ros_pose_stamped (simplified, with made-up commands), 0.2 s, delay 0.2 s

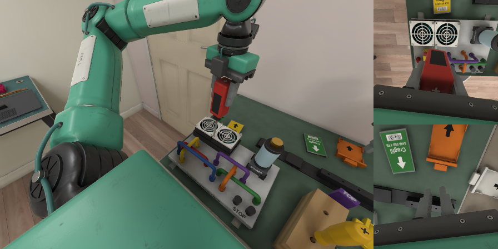R 684 -207 114, 0 0 -100, 39 -92 0, 16. L 417 203 251, 0 0 -100, -15 -99 0, 42. Base. Camera 114 55 472, 51 48 -71, 68 -73 0
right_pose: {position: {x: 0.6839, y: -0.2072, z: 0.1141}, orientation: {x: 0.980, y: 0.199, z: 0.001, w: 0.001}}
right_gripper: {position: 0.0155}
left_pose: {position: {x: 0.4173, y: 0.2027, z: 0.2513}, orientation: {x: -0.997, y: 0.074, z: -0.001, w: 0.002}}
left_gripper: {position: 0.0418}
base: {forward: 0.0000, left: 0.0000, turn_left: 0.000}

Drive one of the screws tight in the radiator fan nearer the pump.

right_pose: {position: {x: 0.6847, y: -0.2068, z: 0.1134}, orientation: {x: 0.980, y: 0.200, z: 0.000, w: 0.000}}
left_pose: {position: {x: 0.4203, y: 0.2027, z: 0.2597}, orientation: {x: -0.997, y: 0.082, z: 0.003, w: -0.001}}
left_gripper: {position: 0.0219}
base: {forward: 0.0000, left: -0.0001, turn_left: 0.000}
